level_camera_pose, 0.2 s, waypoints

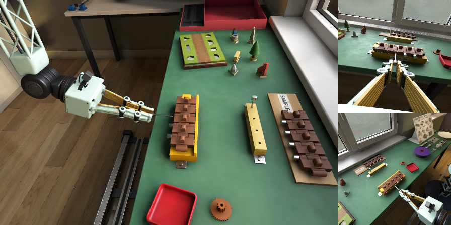R -120 486 500, 92 38 -12, -12 0 -99, 12. Base. Camera 527, -6 70 71, 100 8 0
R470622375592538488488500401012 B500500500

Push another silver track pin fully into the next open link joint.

R473622375592538488488500401000
